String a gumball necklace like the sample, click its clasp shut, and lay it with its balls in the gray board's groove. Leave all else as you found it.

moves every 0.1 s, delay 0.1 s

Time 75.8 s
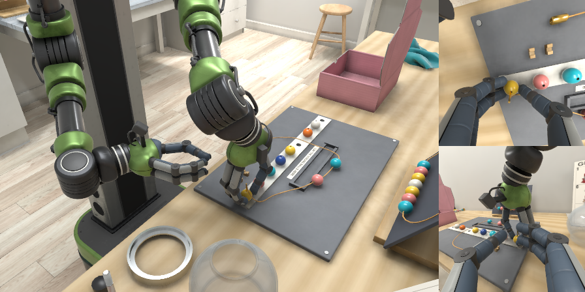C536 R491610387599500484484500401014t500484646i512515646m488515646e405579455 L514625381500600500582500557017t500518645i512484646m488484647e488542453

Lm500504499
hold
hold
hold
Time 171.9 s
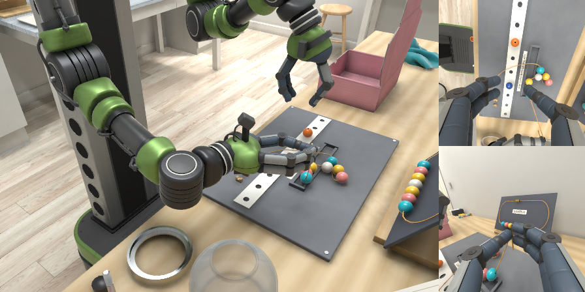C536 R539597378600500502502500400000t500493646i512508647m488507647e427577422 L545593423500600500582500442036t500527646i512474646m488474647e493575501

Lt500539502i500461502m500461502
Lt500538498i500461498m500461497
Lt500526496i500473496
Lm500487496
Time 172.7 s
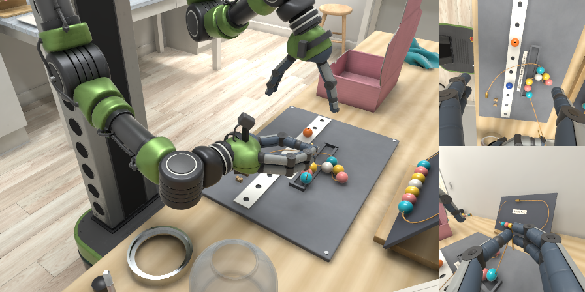C536 R539597378600500502502500400000t500493646i512508647m488507647e427577422 L545593423500600500582500442126t500575646i512426647m488426646e493575501

L486505498500504500500m500512500
L484506498500505500500t500490499i500510499m500511500
L483506497500505500500t500491499i500510499m500511500
L483506497500505500500t500490500i500511500m500511500
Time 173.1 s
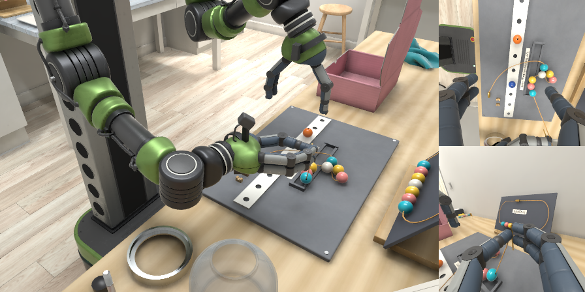C536 R539597378600500502502500400000t500493646i512508647m488507647e427577422 L542594422500600500579500439106t500563646i512439647m488440647e491576502

L483506497500505500500t500489500i500512500m500511500
L483506497500505500500t500489500i500512498m500511497
L483506497500505500500t500489496i500512494m500512493
L483506497500505500500t500489491i500513487m500513487
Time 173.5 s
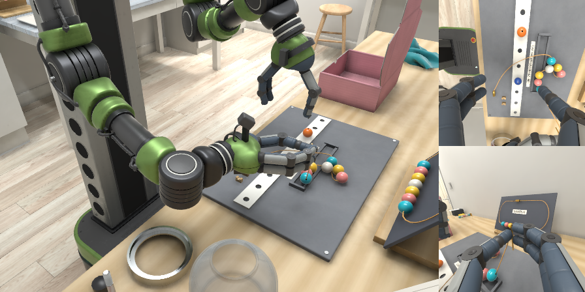C536 R539597378600500502502500400000t500493646i512508647m488507647e427577422 L536597421500600500576500435080t500550646i512453646m488453646e489576503

L483506497500505500500t500487485i500512486m500512487
L483506497500505500500t500488487i500511490m500511491
L483506497499505500500t500489492i500510496m500510496
L483507497499505500500t500489497i500510499m500509499
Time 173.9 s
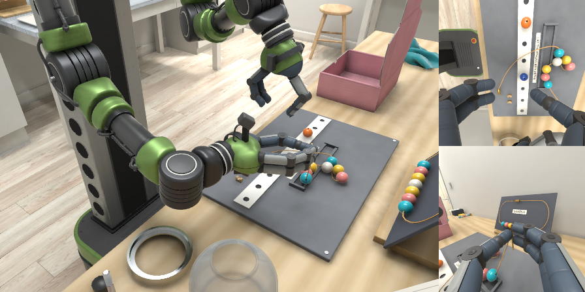C536 R539597378600500502502500400000t500493646i512508647m488507647e427577422 L531599419500600500572500431048t500534633i512469632m488469632e487577505

L483507497500505500500t500489499i500511499m500506499
L484508497500505500500t500495499i500506499m500506499
L484508496500505500500t500495500i500504500m500506500
L484509496500505500500t500498499i500501499m500502499
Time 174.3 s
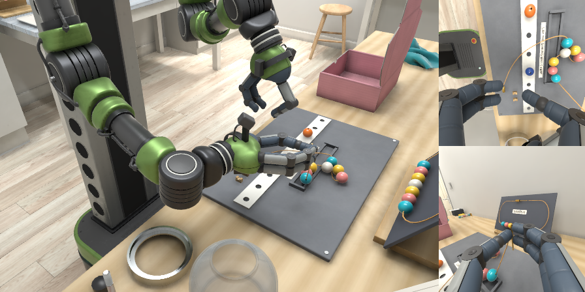C536 R539597378600500502502500400000t500493646i512508647m488507647e427577422 L525601418500600500568500427026t500522629i512480631m488478631e486577506

L485509496500505500500t500497499i500502499m500501499
L485510497500505500500t500499500i500501500m500501500
L487511497500505500500t500498500i500502500m500503500
L487512497500505500500t500499501i500500501m500501501
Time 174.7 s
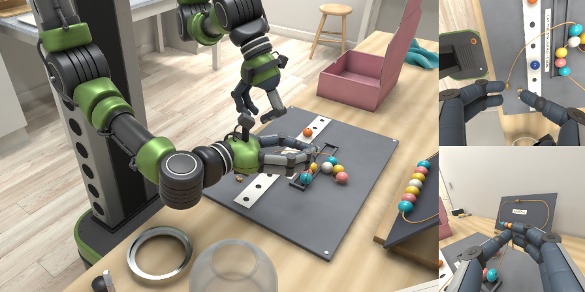C536 R539597378600500502502500400000t500493646i512508647m488507647e427577422 L521604416500600500564500423021t500520629i512482630m488481630e484578507

L488513496499505500500t500498500i500501500m500501500
L489514496499505500500t500500501i500500501
L490515497499505500500
L491515497500505500500
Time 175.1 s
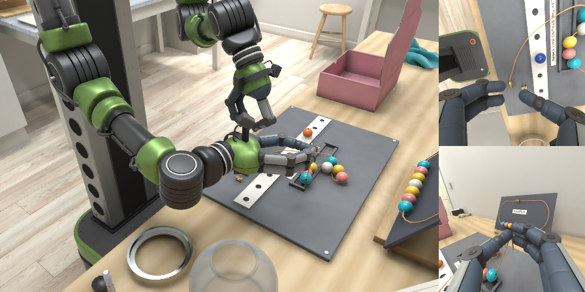C536 R539597378600500502502500400000t500493646i512508647m488507647e427577422 L517609415500600500559500419018t500518629i512483630m488483630e483578509

L492515497500505500500
L493515496500505500500
L493516497500505500500
L494516497500505500500
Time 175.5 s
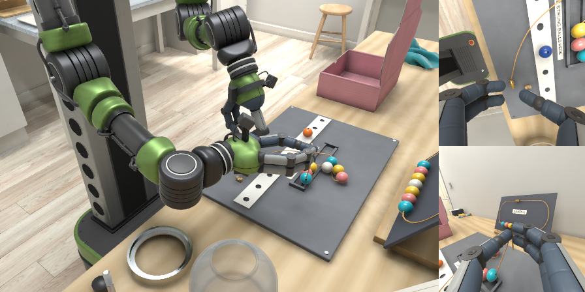C536 R539597378600500502502500400000t500493646i512508647m488507647e427577422 L514614414500600500554500416019t500519630i512483631m488483630e482578510

L495516497500505500500
L496515497499505500500
L496513498499504500500
L496511499499503500500
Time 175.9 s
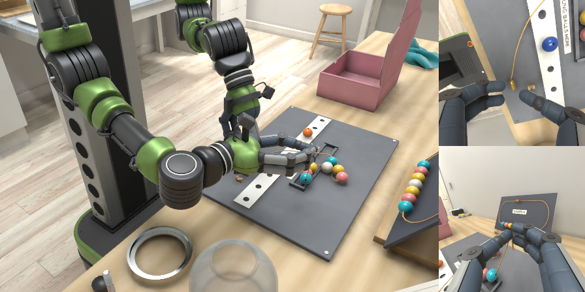C536 R539597378600500502502500400000t500493646i512508647m488507647e427577422 L512620412500600500549500413019t500519630i512483631m488483630e482578510

L497506499500502500500
L499503500
hold
hold
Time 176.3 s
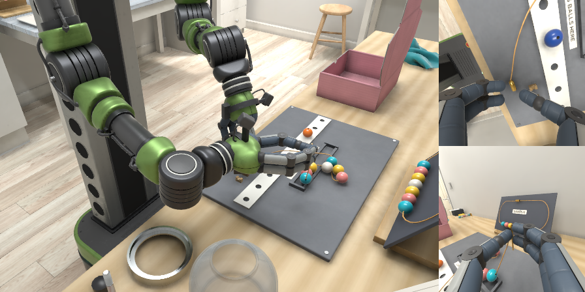C536 R539597378600500502502500400000t500493646i512508647m488507647e427577422 L511622411500600500547500412019t500519630i512483631m488483630e482579510

hold
L499505501500501500500t500499499i500501499
L499510501t500497499i500502499m500502500
L499515502500502500500t500497500i500502500
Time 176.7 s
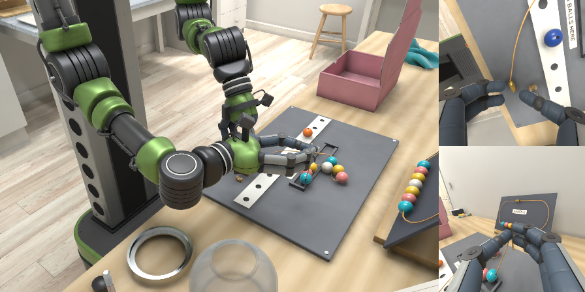C536 R539597378600500502502500400000t500493646i512508647m488507647e427577422 L511623411500600500546500411018t500519630i512483631m488483630e482579510

L500516502t500498499i500502499
L500514502t500500501i500500501m500500501
L500511501i500501500m500501500
hold
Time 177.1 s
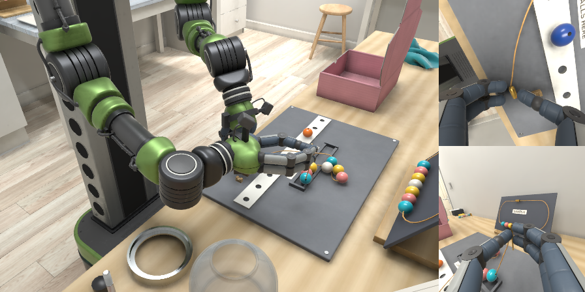C536 R539597378600500502502500400000t500493646i512508647m488507647e427577422 L511628412500600500545500411015t500516629i512485631m488484631e482579511

Lt500499500
hold
L499500501
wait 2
L500500501
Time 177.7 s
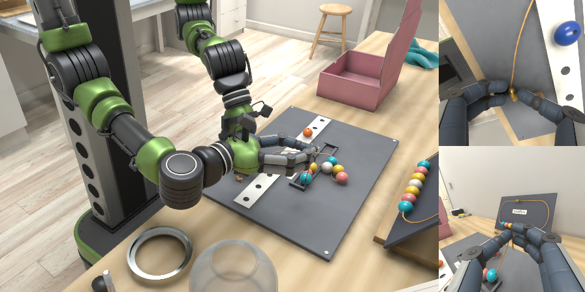C536 R539597378600500502502500400000t500493646i512508647m488507647e427577422 L511630412500600500545500411013t500516630i512485631m488485631e482579511

L500501501
L500503501
L500503501
L500504501
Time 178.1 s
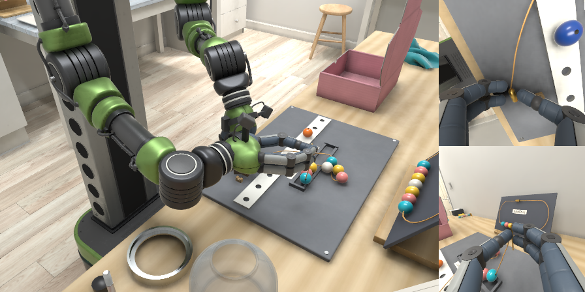C536 R539597378600500502502500400000t500493646i512508647m488507647e427577422 L511630412500600500545500411013t500516630i512485631m488485631e482579511

L500503501
L499503501
L500499501t500501500
L499499501
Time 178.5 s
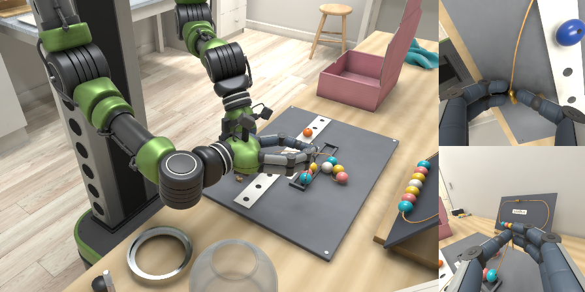C536 R539597378600500502502500400000t500493646i512508647m488507647e427577422 L511631412500600500545500411013t500515629i512485631m488485631e482579511

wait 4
Li500501500m500501500
Lt500495500i500505500m500505500
hold
Lt500495500i500505500m500505500
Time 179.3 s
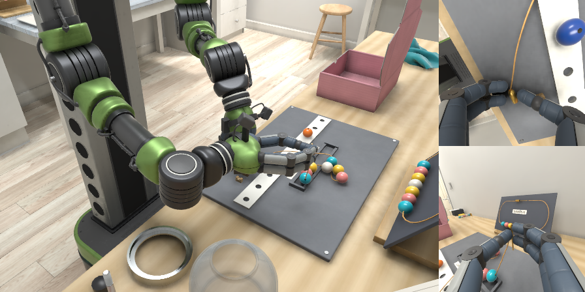C536 R539597378600500502502500400000t500493646i512508647m488507647e427577422 L511631412500600500545500411012t500515629i512486631m488486631e482579511

Lt500495500i500505500m500505500
Lt500495500i500505500m500505500
L500500501t500501500i500505500m500501500
Lt500501500i500505500m500500499
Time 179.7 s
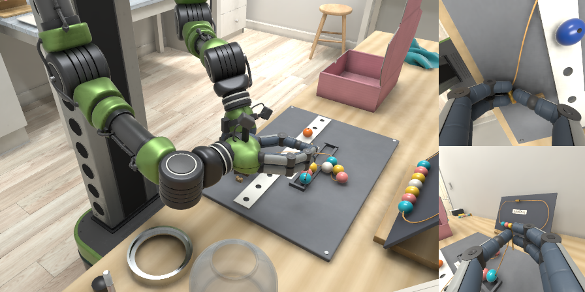C536 R539597378600500502502500400000t500493646i512508647m488507647e427577422 L511631412500600500545500411001t500510630i512493631m488491631e482579511

L500501501i500505500
Lt500499499i500500499m500502499
Lt500497499i500500499m500503499
Lt500496498i500500499m500504499
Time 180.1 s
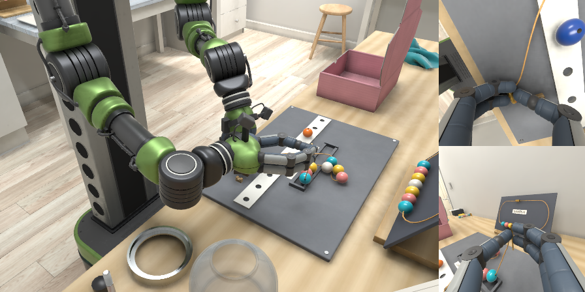C536 R539597378600500502502500400000t500493646i512508647m488507647e427577422 L511631412500600500545500411000t500510629i512497631m488491631e482579511

Li500501499
L499501501
hold
hold
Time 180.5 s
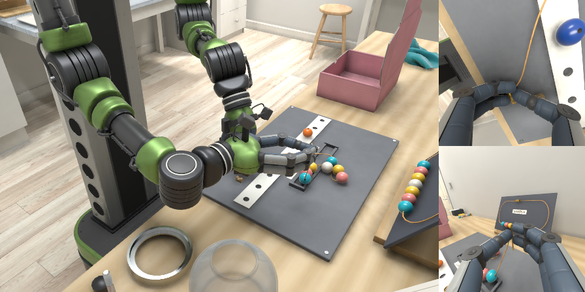C536 R539597378600500502502500400000t500493646i512508647m488507647e427577422 L511631411500600500545500411000t500509629i512497630m488491631e482579511

L500500501
hold
hold
hold
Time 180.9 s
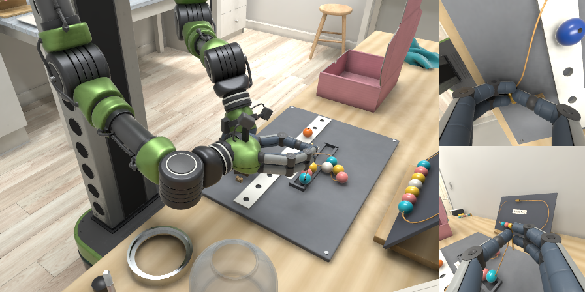C536 R539597378600500502502500400000t500493646i512508647m488507647e427577422 L511631411500600500545500411000t500509629i512497629m488491631e482579511

L499497502
L499493502
L499489501
L500487501
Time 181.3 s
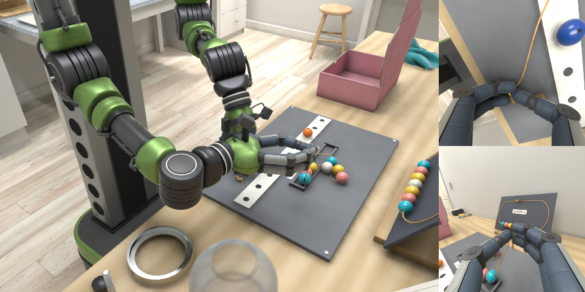C536 R539597378600500502502500400000t500493646i512508647m488507647e427577422 L511631412500600500545500411000t500509628i512497629m488491631e482579511

L500487500
R500499502501500500500 L500486501499500501500
R502499505506502501500 L502479503497498501500
R505498509513504502500 L506472506495495502500
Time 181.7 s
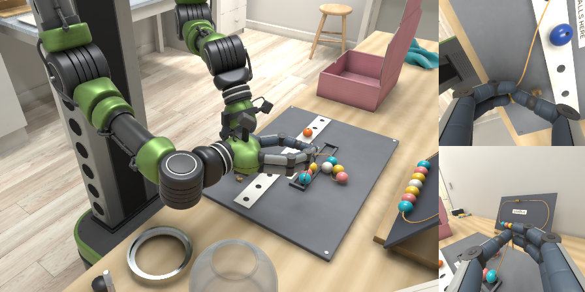C536 R539597378600499502502500400000t500493646i512508647m488507647e427577422 L511627412500600500545500411000t500508628i512497629m488491632e482579511

R507498513517506503500 L515467509491490503500
R508497515520506503500 L525467511488486504500
R508497515520506503500 L535473512485484505500
R508498514520506503500 L543481512484483505500
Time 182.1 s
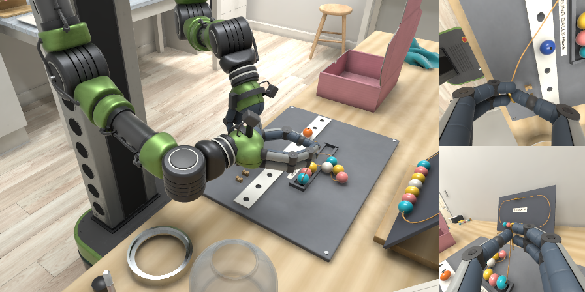C536 R541597381600502496496517401000t500493646i512508647m488507647e426578425 L515617413497600491553494415000t500508628i512497629m488491632e482579514

R508498514520506503500 L547488512483482505500
R509498514520507503500 L549492511483482505500
R508498514520507503500 L550493509483482505500
R508498514520507502500 L549494507484482505500
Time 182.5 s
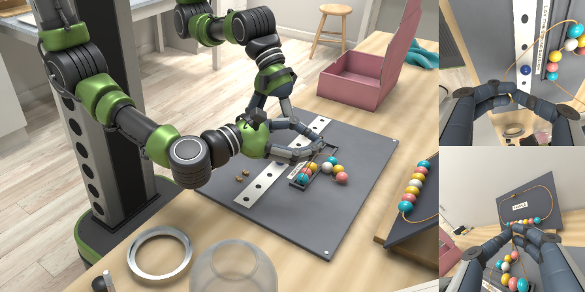C536 R544597385599508490488539409000t500493646i512508647m488507647e423579429 L530612416495596472569483430000t500508628i512497629m488491632e482580519

R507499514520506502500 L548496499484482505500
R506500514520506502500 L544496490485483504500
R506501514520506503500 L536498482489488503500
R505502515520506503500 L525498480
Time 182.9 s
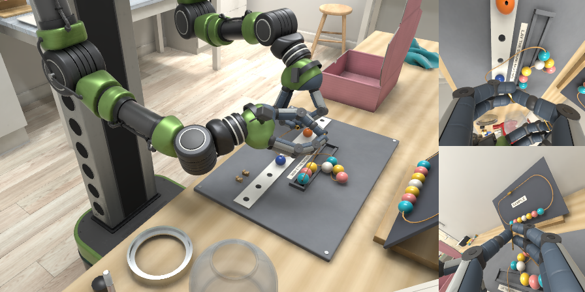C536 R547597390598513485481558421000t500493646i512508647m488507647e421579433 L546610416496589454583477449000t500508628i512497629m488491632e484580519

R504503514520506503500 L514498485
R503504514519506503500
R501506514519507503500 L501499498
R500506514519506503500
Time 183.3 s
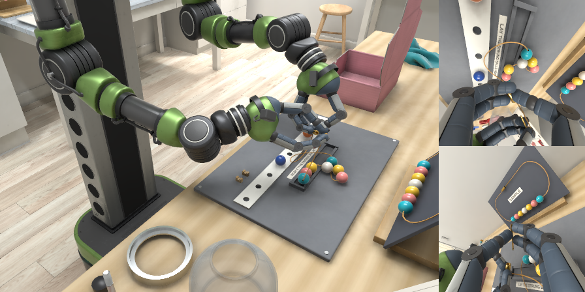C536 R549598394596520483473574438000t500493646i512508647m488507647e418580436 L553610410497586450586476455000t500508628i512497629m488491632e488579515

R500505510514505502500
hold
hold
hold
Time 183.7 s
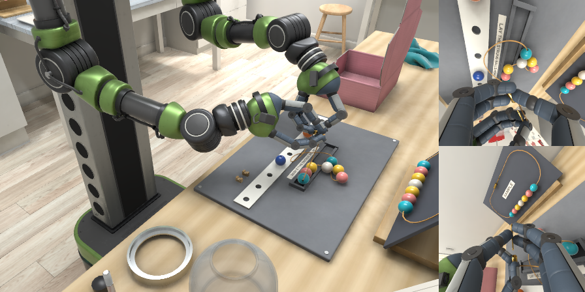C536 R549600397595526481468583453000t500493646i512508647m488507647e416580438 L553610410498586450586476455000t500508628i512497629m488491632e488579515

hold
hold
hold
R498498500
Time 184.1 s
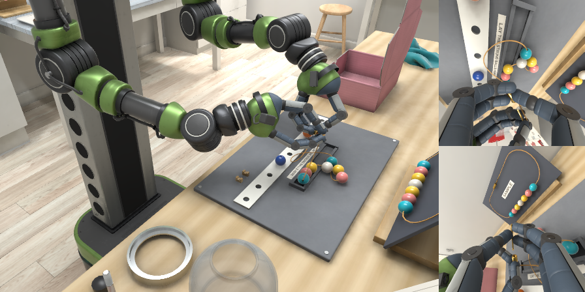C536 R549600397595526481468583454000t500493646i512508647m488507647e416580438 L553610410498586450586476455000t500508628i512497629m488491632e488579515

hold
hold
hold
hold
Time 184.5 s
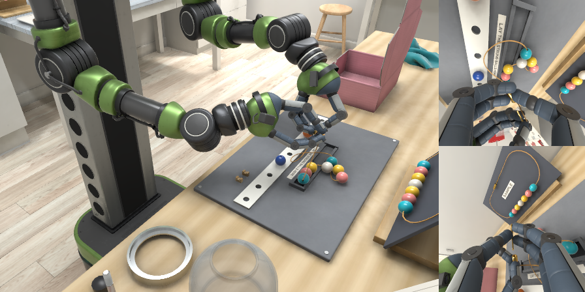C536 R549600397595526481468583454000t500493646i512508647m488507647e416580438 L553610410498586450586476455000t500508628i512497629m488491632e488579515

R501500502500498501500
R502501504500496502500
R502502505499494503500
R502503505499494503500
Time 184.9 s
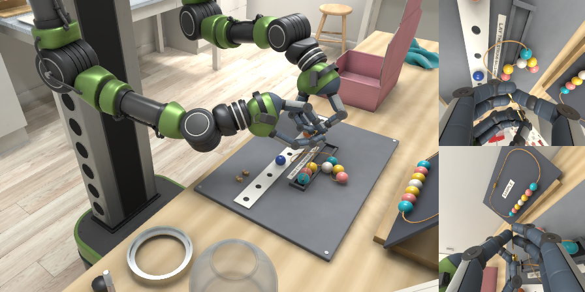C536 R550600397595527482468582453000t500493646i512508647m488507647e416580437 L553610410498586450586476455000t500508628i512497629m488491632e488579515

R502504505
R502503505500498501500
hold
hold
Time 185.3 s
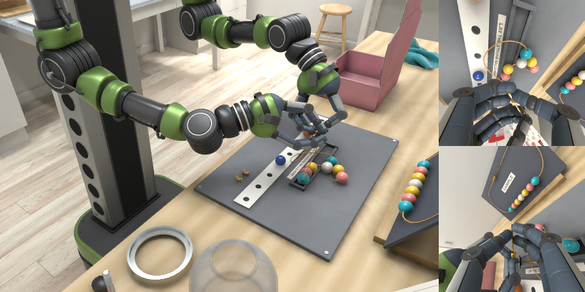C536 R550601399595529487468581451000t500493646i512508647m488507647e417580437 L553610410498586450586476455000t500508628i512497629m488491632e488579515

hold
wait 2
R500500501
R500502502
R499502504
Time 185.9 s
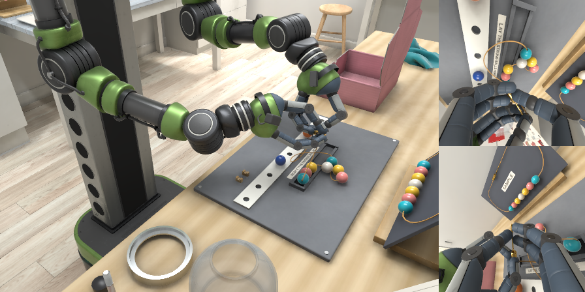C536 R551602400595529487468581451000t500493646i512508647m488507647e417580437 L553610410498586450586476455000t500508628i512497629m488491632e488579515

R499503505
R499502505
R499502505
R499502505
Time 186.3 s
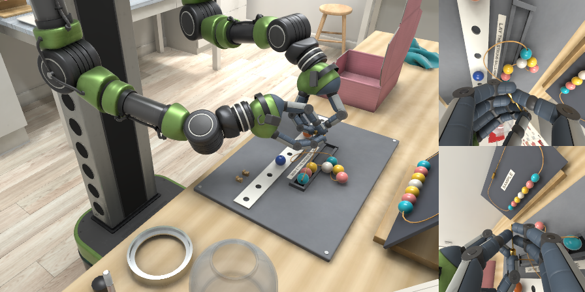C536 R551603401595529487468581451000t500493646i512508647m488507647e417580437 L553610410498586450586476455000t500508628i512497629m488491632e488579515

R499502506
hold
hold
hold
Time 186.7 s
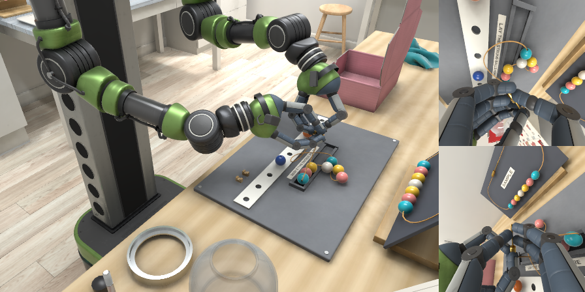C536 R551603402595529487468581451000t500493646i512508647m488507647e417580437 L553610410498586450586476455000t500508628i512497629m488491632e488579515

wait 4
R499500501t500512494i500491496m500490495
Rt500514494i500489496m500489495
Rt500514493
hold
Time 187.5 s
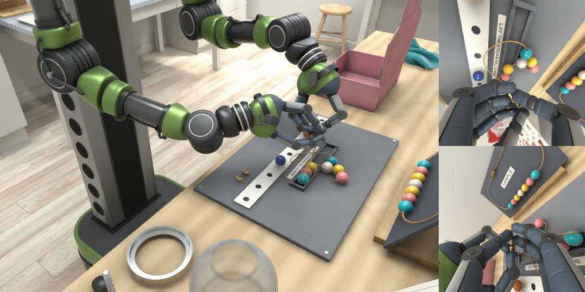C536 R551604402595529487468581451000t500493645i512508647m488507647e417580437 L553610410498586450586476455000t500508628i512497629m488491632e488579515

Ri500489495
R499500502
hold
hold
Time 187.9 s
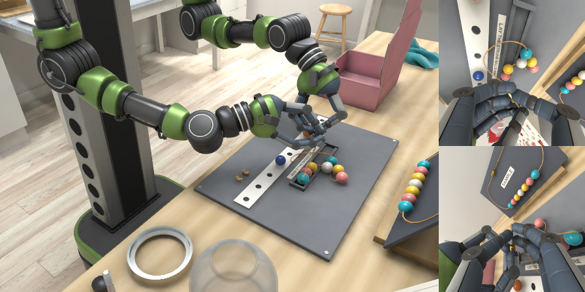C536 R551604402595529487468581451000t500493645i512508647m488507647e417580437 L553610410498586450586476455000t500508628i512497629m488491632e488579515

Lt500498499i500501500m500505497
Lt500497499
Li500502499
Lt500496498m500506496
